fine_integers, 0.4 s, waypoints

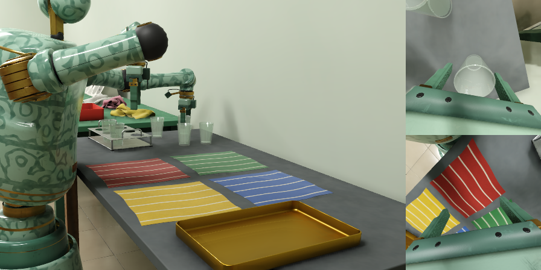R 343 62 218, 0 0 -100, 0 100 0, 110. L 518 639 52, -1 0 -100, 26 97 0, 88. Base. Camera 466 -1333 400, 7 98 -20, 100 -6 3
34318,6155,21809,7,-31400,7,11000,51850,63911,5176,-4041,-31038,-55,8834,0,0,0

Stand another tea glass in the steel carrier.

34307,6139,21810,7,-31406,4,11000,51792,63887,5219,-4042,-31039,-59,8680,2,-4,0
